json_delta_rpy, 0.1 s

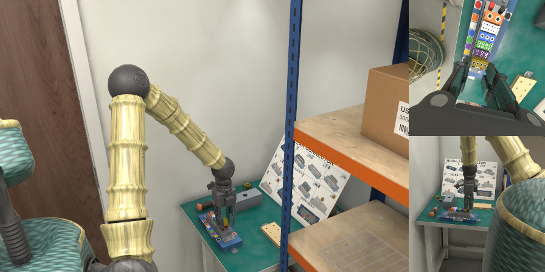R 527 -518 103, -1 0 -100, 34 -94 0, 31. Camera -611 -378 1009, 90 -6 -43, -10 -99 -6

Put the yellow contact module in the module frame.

{"arm": {"position": {"x": 0.0, "y": -0.1, "z": -1.0}, "rotation": {"roll": -0.3, "pitch": -0.6, "yaw": 0.0}, "grip": 0.00}}
